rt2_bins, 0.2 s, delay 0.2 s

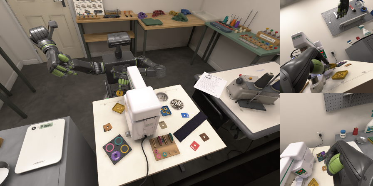R 518 -292 1139, 26 67 -69, 94 -35 2, 0, tips 21 44 80, 17 48 125, 6 44 74, -10 40 66, -22 39 60. L 397 -75 850, 81 -36 -46, -49 2 -87, 0, tips 15 -41 124, 16 -54 126, 6 -44 64, -10 -43 57, -22 -41 52. Base. Camera 1046 -170 1515, -63 25 -73, 32 95 4

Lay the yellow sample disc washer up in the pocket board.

0 129 127 127 128 128 128 255 128 128 128 128 128 128 128 128 128 128 128 128 128 128 128 128 127 128 128 128 128 255 128 128 128 128 128 128 128 128 128 128 128 128 128 128 128 135 79 139
